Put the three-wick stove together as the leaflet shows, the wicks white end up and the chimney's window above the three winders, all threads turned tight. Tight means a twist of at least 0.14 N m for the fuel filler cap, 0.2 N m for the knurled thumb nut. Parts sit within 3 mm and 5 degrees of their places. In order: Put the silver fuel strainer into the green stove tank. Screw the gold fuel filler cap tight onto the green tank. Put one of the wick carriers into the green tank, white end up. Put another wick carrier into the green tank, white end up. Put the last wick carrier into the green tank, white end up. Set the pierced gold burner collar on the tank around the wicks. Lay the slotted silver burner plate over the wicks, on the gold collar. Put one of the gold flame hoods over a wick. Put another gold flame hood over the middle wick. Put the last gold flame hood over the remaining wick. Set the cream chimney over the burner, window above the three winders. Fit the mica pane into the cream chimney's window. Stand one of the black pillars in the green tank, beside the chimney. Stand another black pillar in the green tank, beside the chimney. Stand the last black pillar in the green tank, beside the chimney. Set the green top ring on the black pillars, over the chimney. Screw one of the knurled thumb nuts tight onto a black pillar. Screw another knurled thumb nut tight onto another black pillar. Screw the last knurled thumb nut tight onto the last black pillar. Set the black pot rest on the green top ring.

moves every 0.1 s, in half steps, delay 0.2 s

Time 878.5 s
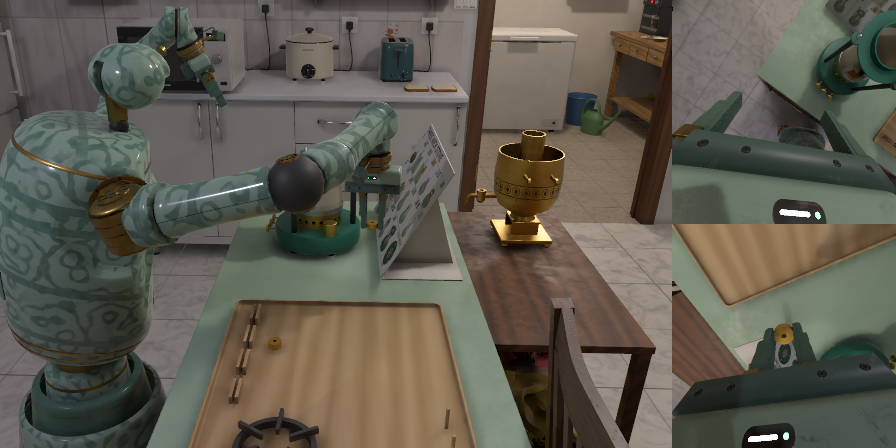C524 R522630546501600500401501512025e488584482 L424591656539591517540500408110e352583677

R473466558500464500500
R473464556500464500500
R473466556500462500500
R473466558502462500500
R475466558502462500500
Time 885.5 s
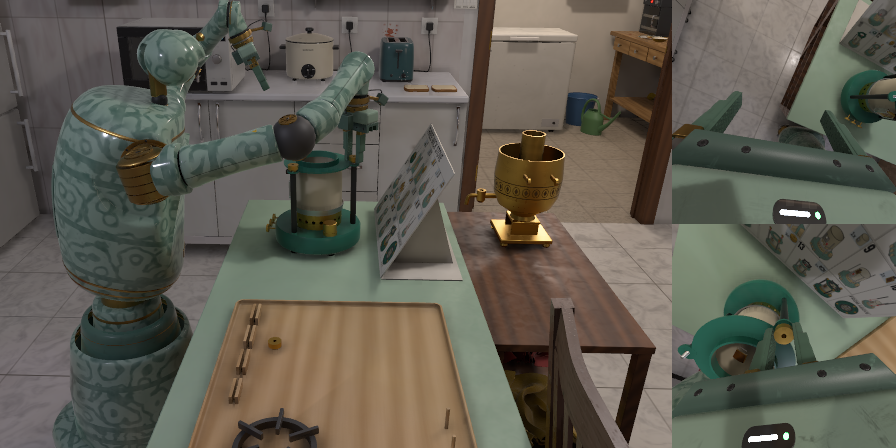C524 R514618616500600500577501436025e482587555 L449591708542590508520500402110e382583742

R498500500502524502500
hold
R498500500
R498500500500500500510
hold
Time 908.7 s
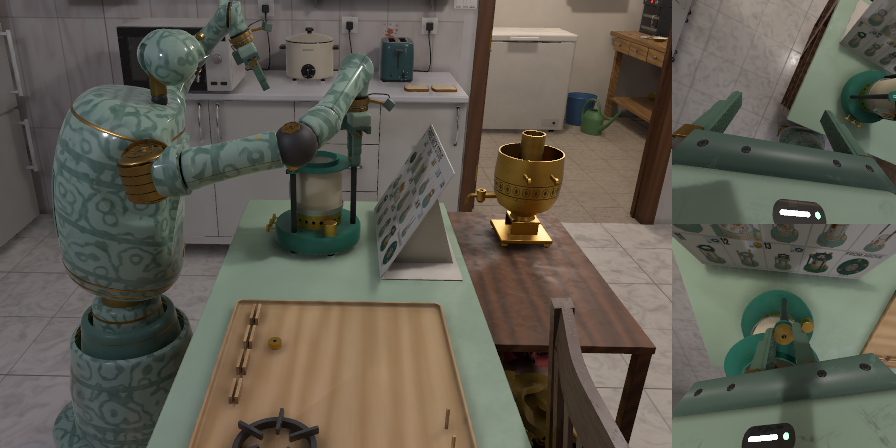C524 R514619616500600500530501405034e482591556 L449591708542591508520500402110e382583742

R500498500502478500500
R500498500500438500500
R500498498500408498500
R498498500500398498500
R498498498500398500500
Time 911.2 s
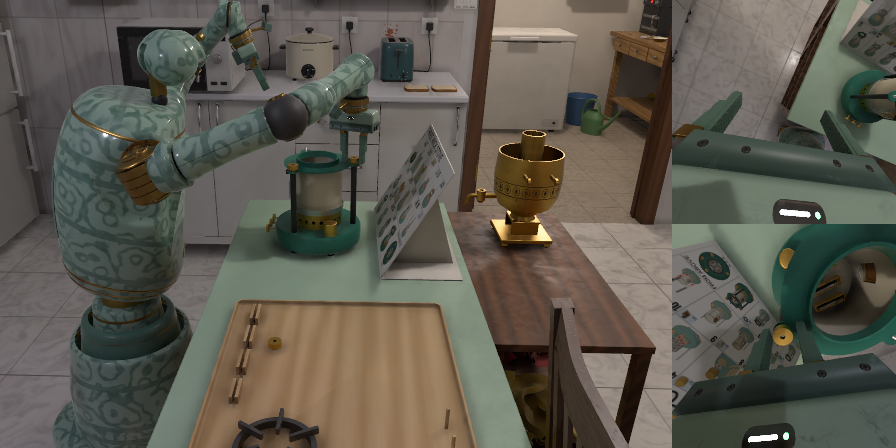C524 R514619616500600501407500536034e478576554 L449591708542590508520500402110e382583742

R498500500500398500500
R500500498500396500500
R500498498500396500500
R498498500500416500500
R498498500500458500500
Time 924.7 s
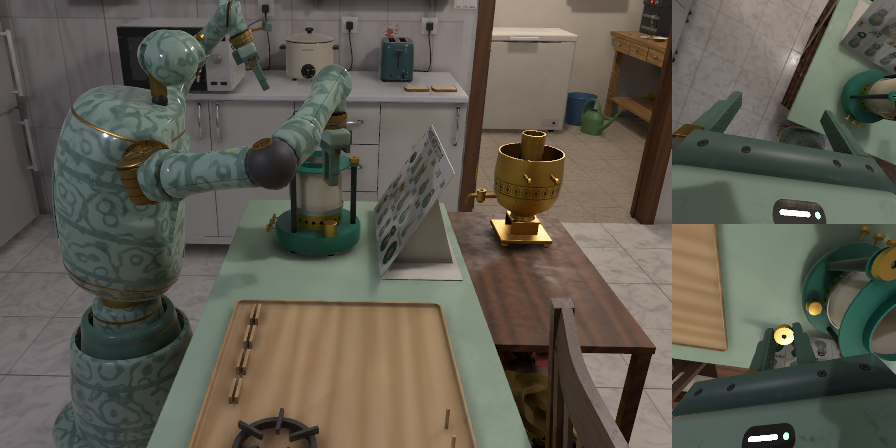C524 R500619583500600500458500591025e475588516 L449591708542591509520500402110e382583742

R468460599500464500500
R466460597500466498500
R462460598502466500500
R460462598502464500500e492474592
R462468598502464500500
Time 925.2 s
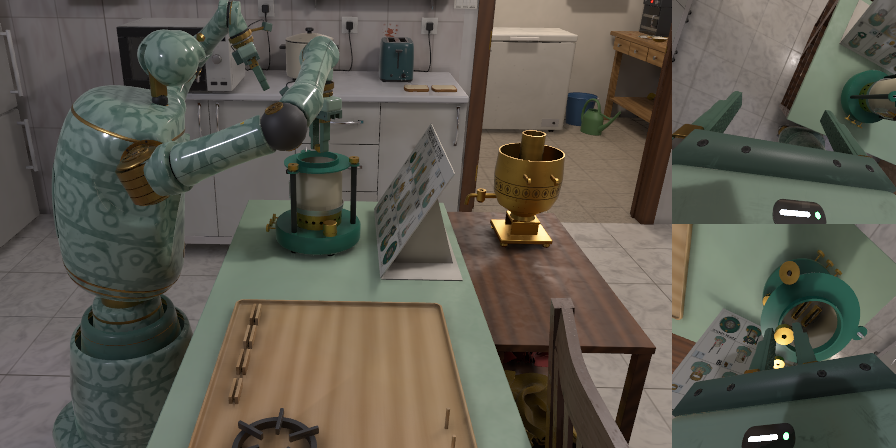C524 R493609608500600499433501574025e478577541 L449591708542591508520500402110e382583742

R462492596502466500500
R465518587502466500500
R477540557502472500500
R489548528502478500500
R497534506502488500500
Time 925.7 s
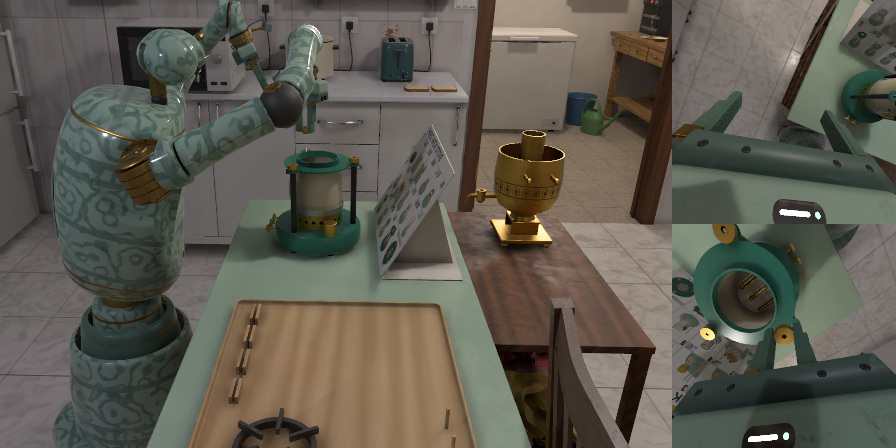C524 R482606635500600499411500546025e475573566 L449591708542591508520500402110e382583742

hold
hold
hold
hold
hold
hold
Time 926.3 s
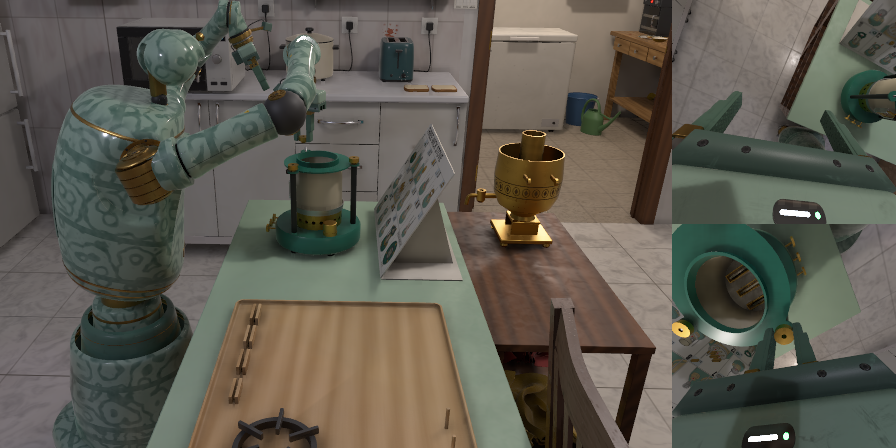C524 R481612637500600500408500539025e476577568 L449591708542590508520500402110e382583742

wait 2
R503502508
R506506517
R504512514
R501516506
R500518500502500500500
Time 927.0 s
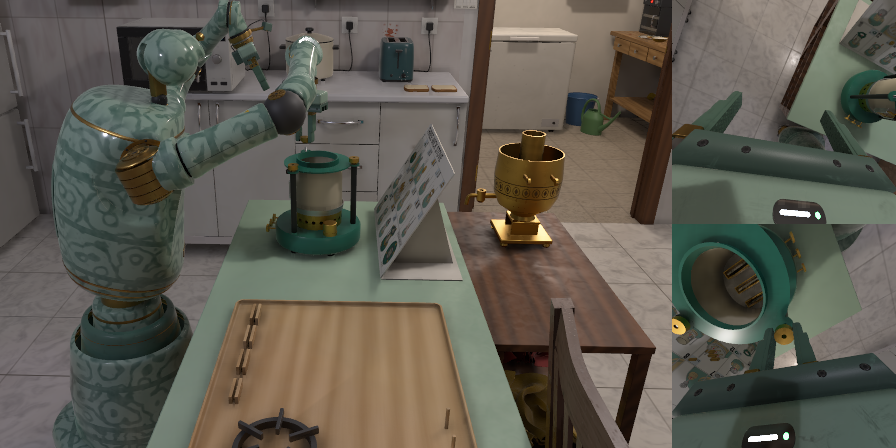C524 R482613639500600500408500539025e476577570 L449591708542590508520500402110e382583742

R500516498
R500514498
R498512500
hold
hold
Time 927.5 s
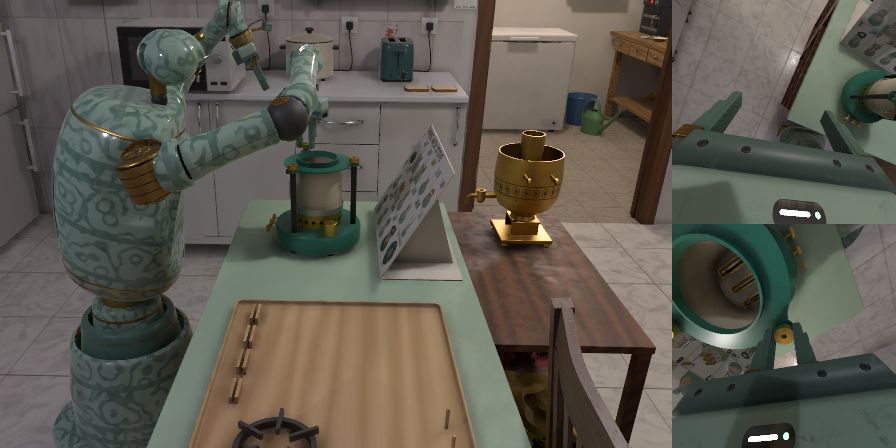C524 R482618640499600501408499539025e477581569 L449591708542590508520500402110e382583742

R500502498500544500500e504514503
R500502498500588500500
R500502498500604500500
R500502498500606500500
R500502498500608500500
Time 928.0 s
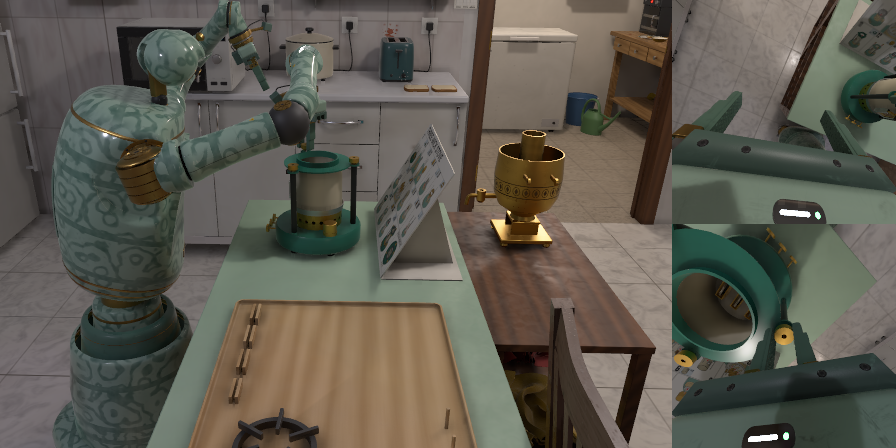C524 R482618640500600501425499566025e478583570 L449591708542590508520500402110e382583742

R500502498500608500500
R500502498500606500500
R500502498500606500500e500504502
R499502496500606500500
R499502496500608500500e501504496
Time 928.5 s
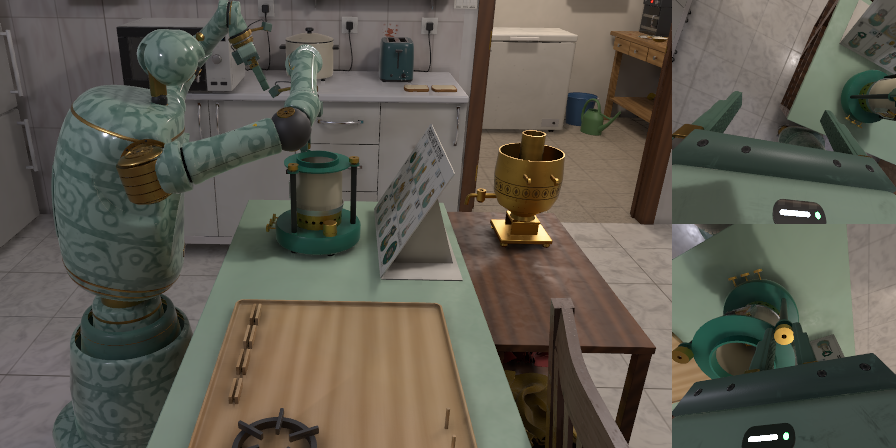C524 R482618640500600501524500597025e479587571 L449591708542590508520500402110e382583742

R499502496500608500500e501500494
R499502496500606500500
R499502496500606500500e501504496
R499502496500608500500e499498496
R498502496500608502500
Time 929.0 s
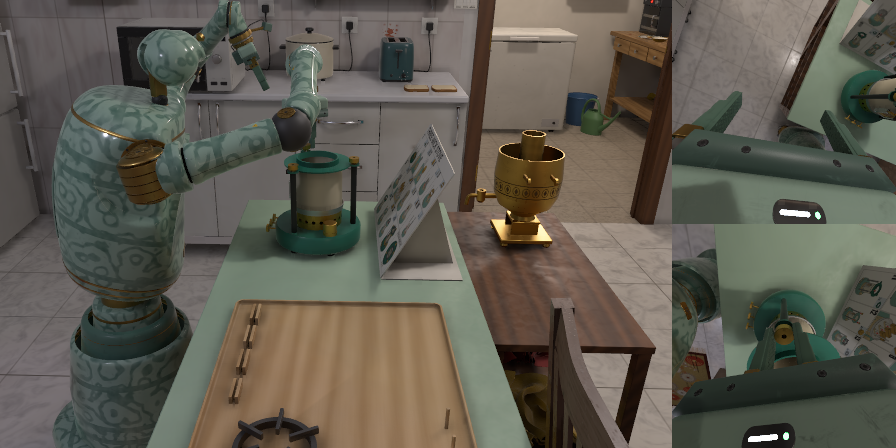C524 R482618640500600501595500532025e479587572 L449591708542590508520500402110e382583742

R498502496500608502500
R497502494500606502500
R498502496500598502500
R498502496500562502500e503522508
R496502497500524502500
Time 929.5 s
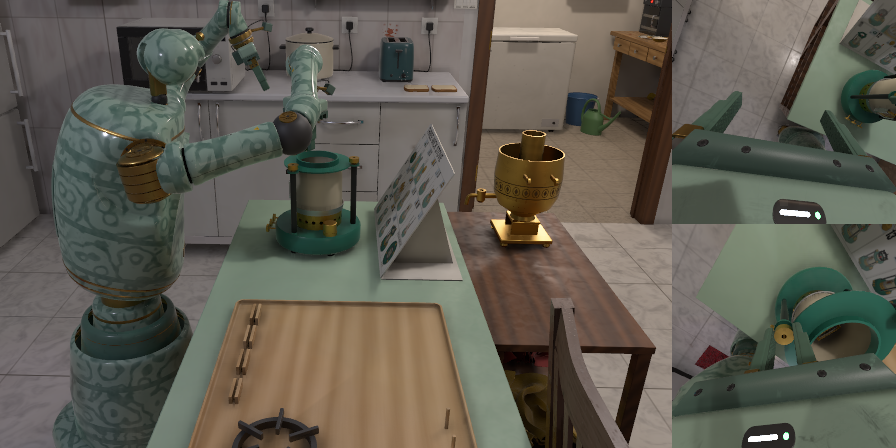C524 R483618640500600501578500438025e479590572 L449591708542591508520500402110e382583742

hold
hold
R496502497500500502510
hold
hold
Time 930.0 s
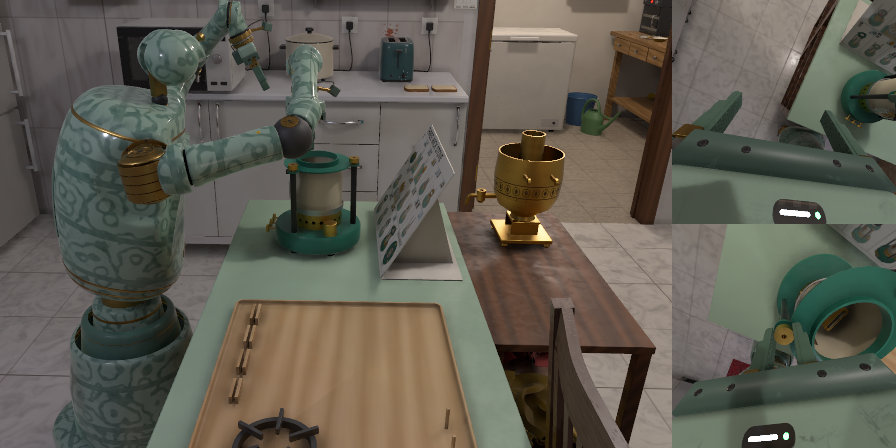C524 R483618640500600501565500424027e479592573 L449591708542590508520500402110e382583742

hold
R500498500500492500500
R500498498500456500500
R500498498500418500500
R500498498500400498500
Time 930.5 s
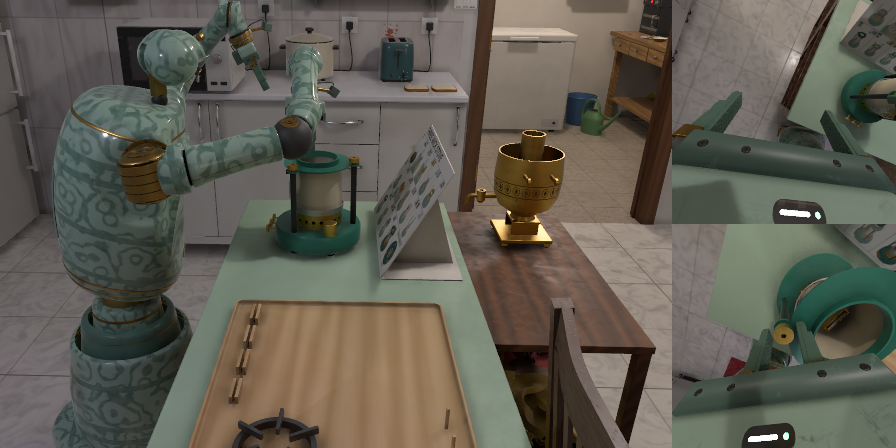C524 R482619640500600501570501429035e479592573 L449591708542590508520500402110e382583742

R498498500500396498500
R498498500500396500500
R500498500500398500500
R500500498500398500500
R498498498500398500500
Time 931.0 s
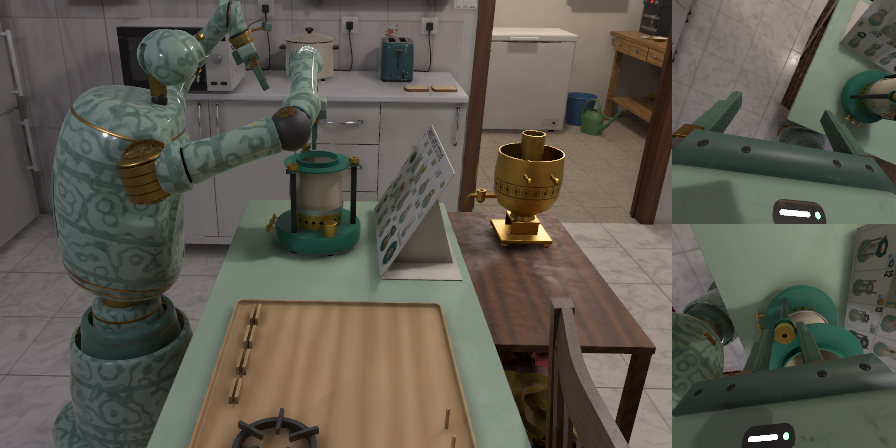C524 R482619640500600501599500515035e479587571 L449591708542590508520500402110e382583742

R500498500500396500500
R500498500500396498500
R498498498500396498500
R498498498500398500500
R500498500500396500500
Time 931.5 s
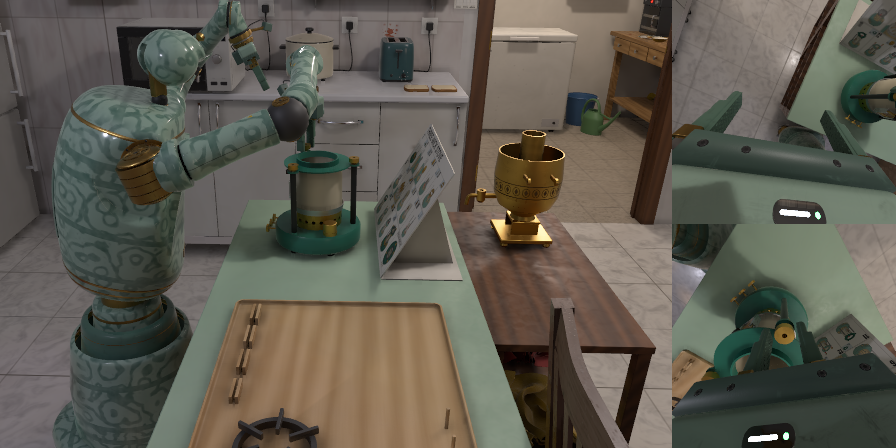C524 R482618640500600501551500586035e477581569 L449591708542591508520500402110e382583742

R500500500500396500500
R498498500500396500500
R500498500500398500500
R500498498500398500500e498492498
R498498498500396500500
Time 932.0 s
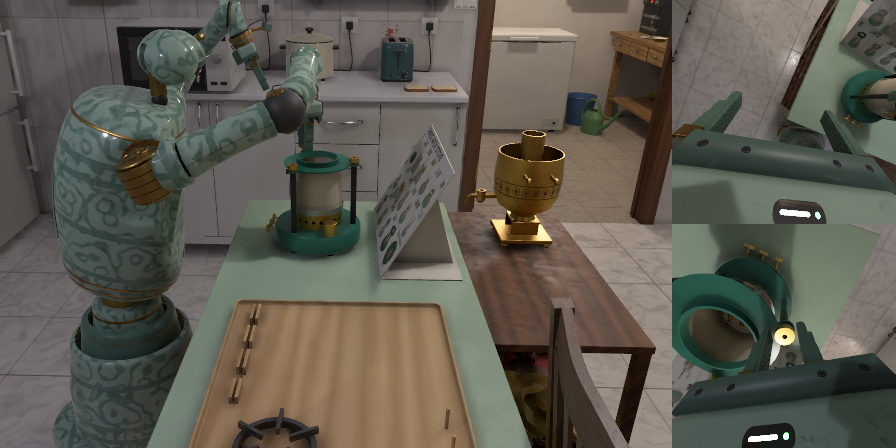C524 R482618640500600500457500590035e476577569 L449591708542591508520500402110e382583742

R498500498500396500500
R500500500500396500500
R500498500500398500500
R498498500500398500500
R498498500500396500500
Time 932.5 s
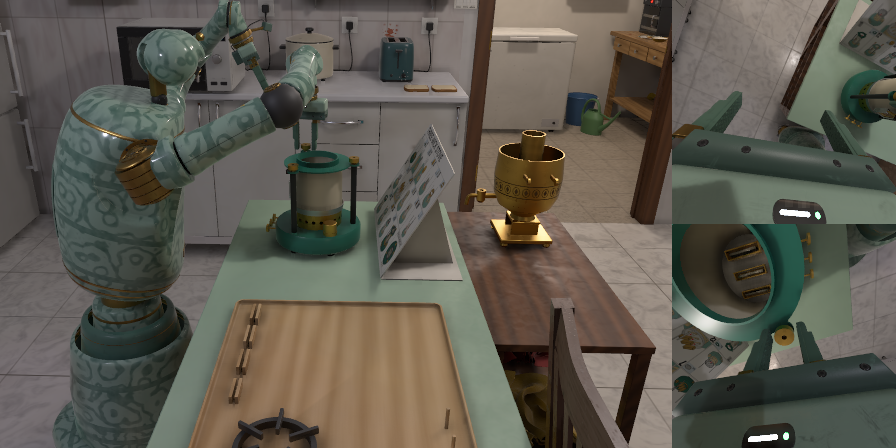C524 R482618640500600500400500505035e474574568 L449591708542591508520500402110e382583742

R500498500500396500500
R500498498500396500500e500498498
R498498498500396500500
R498500498500396500500
R500498500500398500500
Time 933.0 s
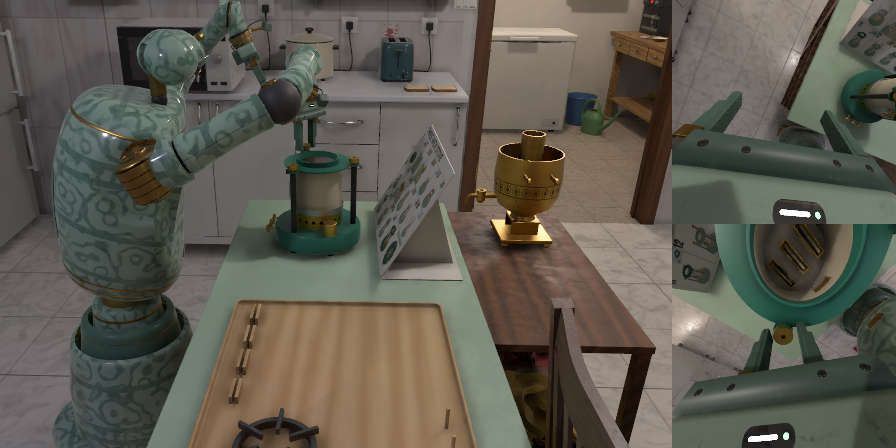C524 R482618640500600500441500419035e473571568 L449591708542590508520500402110e382583742

R500498500500398500500
R500498500500398500500
R498498498500398500500
R498498500500402500500
R500500500500440500500
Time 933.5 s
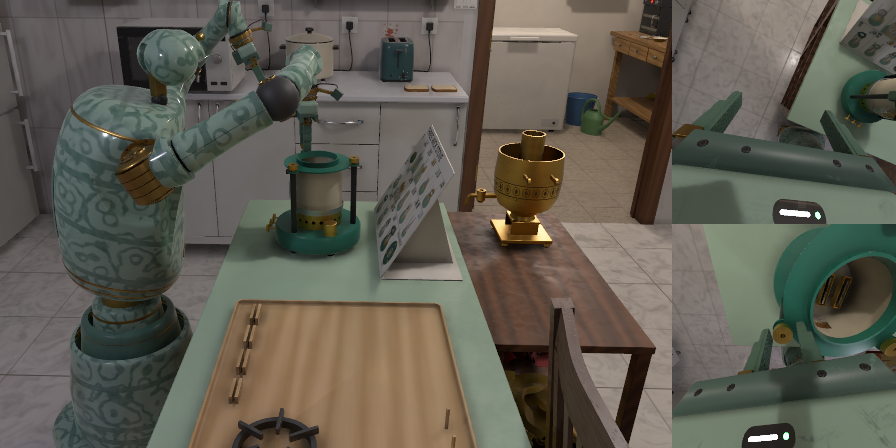C524 R482618640500600501533501406035e473570568 L449591708542590508520500402110e382583742

R500500498498480500500
hold
R498498500
R498498500500500500465
hold
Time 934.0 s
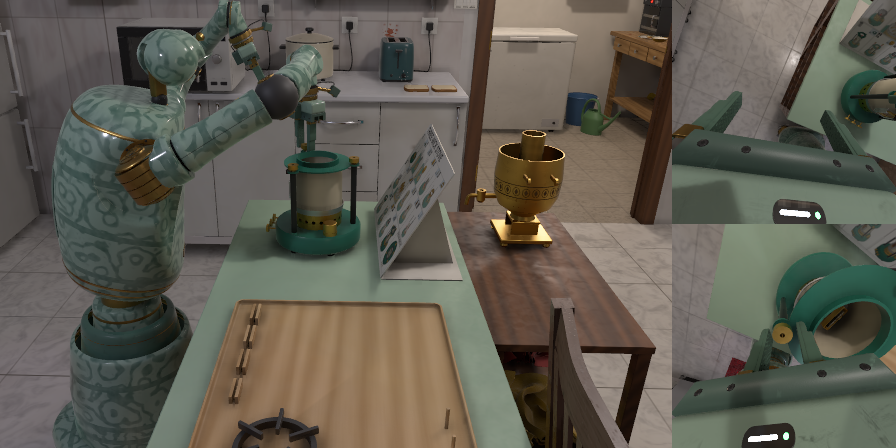C524 R482618640500600500565500424035e472569568 L449591708542591508520500402110e382583742

hold
hold
R500500498500508500500
R500500498500548500500
R500500498500588500500
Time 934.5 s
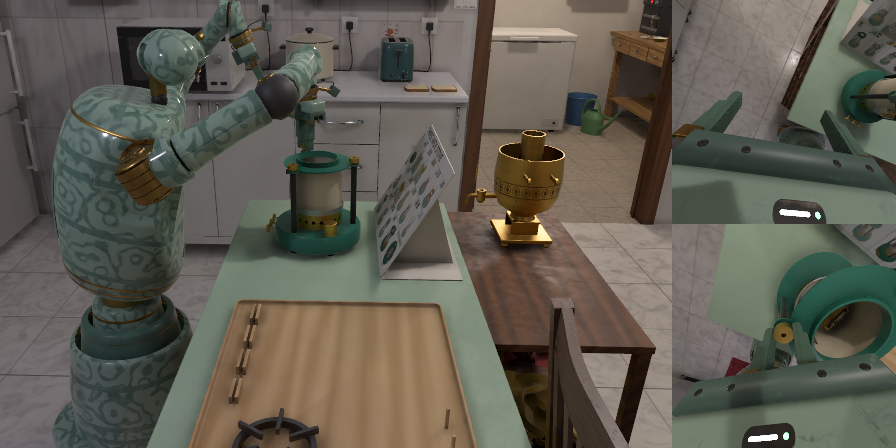C524 R482618640500600500566500425025e472569568 L449591708542590508520500402110e382583742

R500500498500606500500e506510499
R500500498500610500500
R502500498500612500500
R501500496500612498500
R501500496500612498500
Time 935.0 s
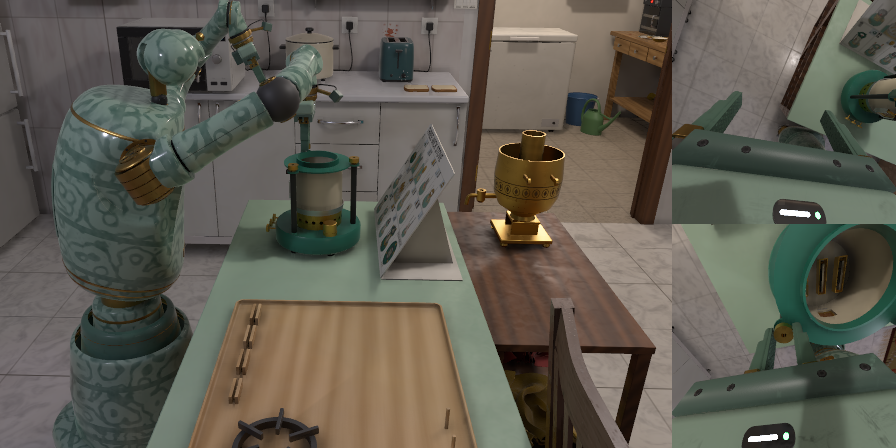C524 R482618640499600500487500401025e473570568 L449591708542590508520500402110e382583742

R501500496500612500500
R499500496500612500500
R499500496500610500500e507514495
R499500494500610500500
R499500494500612498500
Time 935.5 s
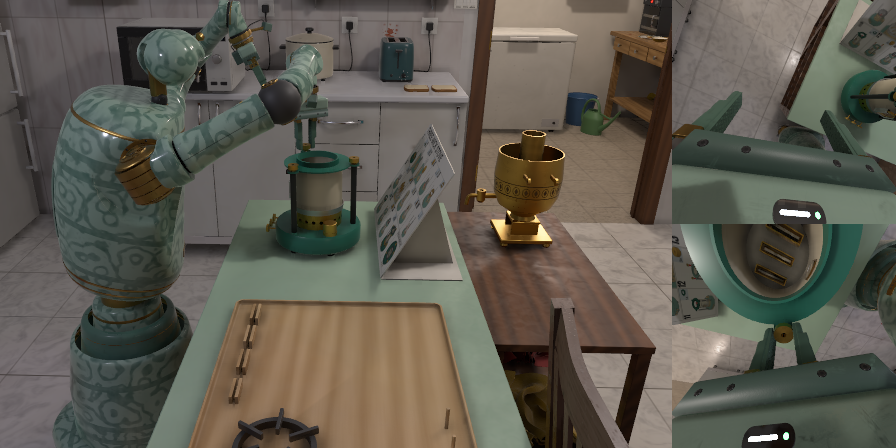C524 R482618640500600500408500462025e473572569 L449591708542591508520500402110e382583742

R499500494500612500500
R497500494500610500500
R497500494498610500500
R497500494498612500500
R497500494500612500500e508520501
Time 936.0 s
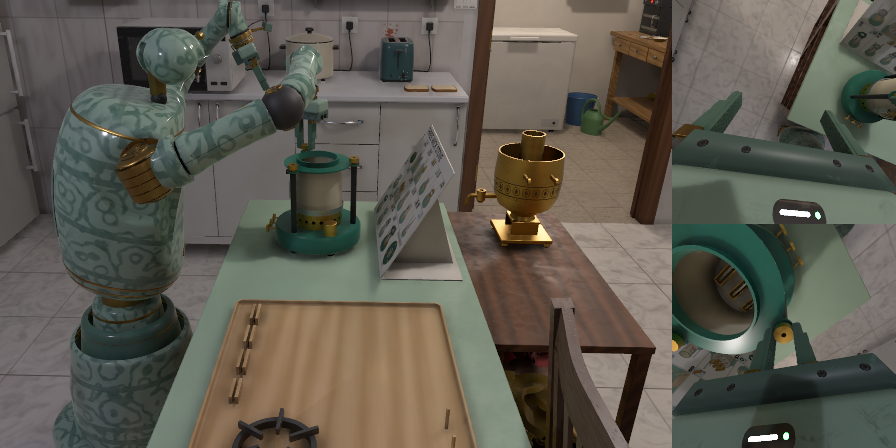C524 R483618640500600501420500559025e475575568 L449591708542591508520500402110e382583742

R497500494500610502500
R496500497500610502500
R496500497500612502500
R496500497500612500500
R496500497500612500500
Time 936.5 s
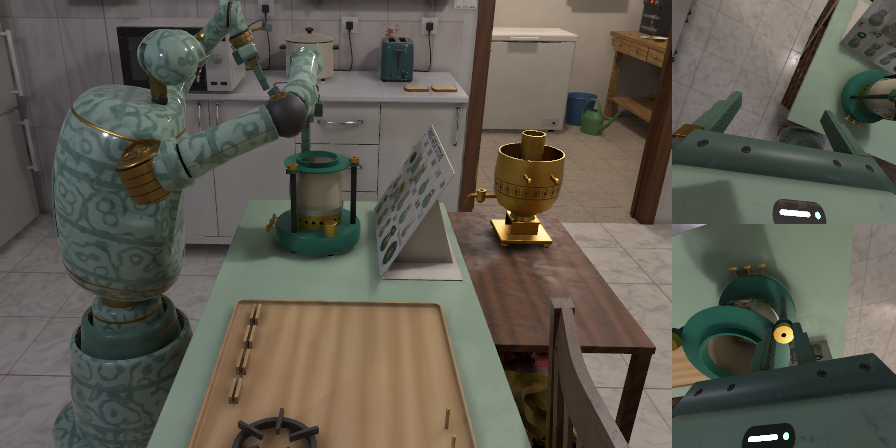C524 R483618640500600501511499599025e476579569 L449591708542590508520500402110e382583742

R496500497500610502500
R496500499500610502500
R496500499500612500500e507528505
R498500498500610500500
R498500498502610500500
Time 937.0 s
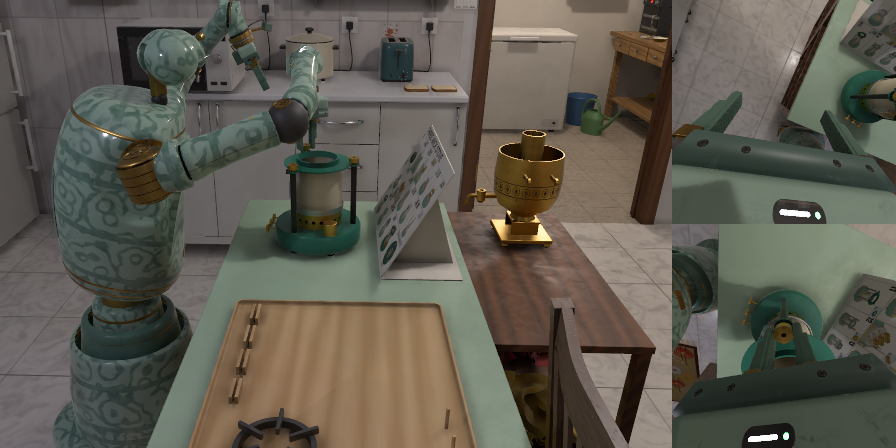C524 R482618640500600500591500541025e477582570 L449591708542591508520500402110e382583742

R498500498502612500500
R498500498502610502500
R498500500500602502500
R498500500500564500500
hold
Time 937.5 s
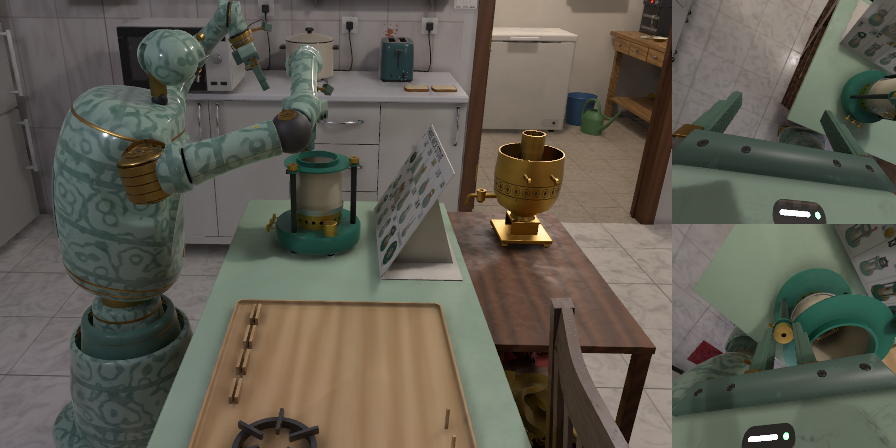C524 R482618640500600501587500451025e479588571 L449591708542590508520500402110e382583742

R500500498
hold
R500500498500500500510
hold
hold
hold
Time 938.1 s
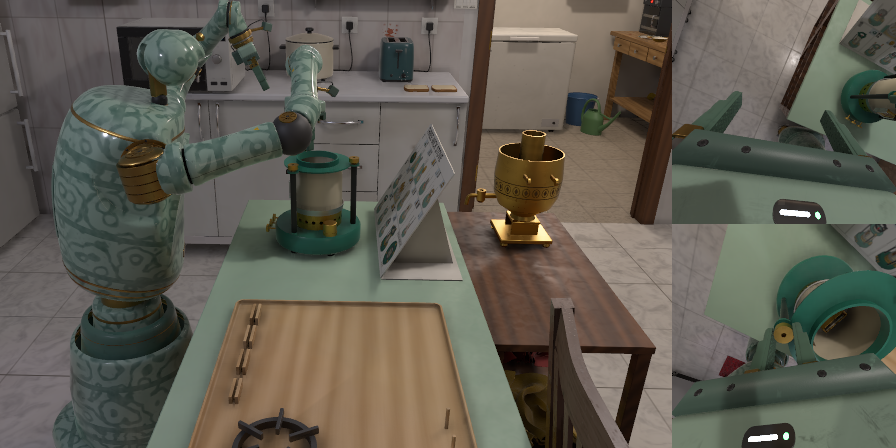C524 R482618640500600500570500428026e479590572 L449591708542590508520500402110e382583742

R498498500500492500500
R498498500500456500500
R498498500500418500500
R500498498500400500500
R500498498500396500500
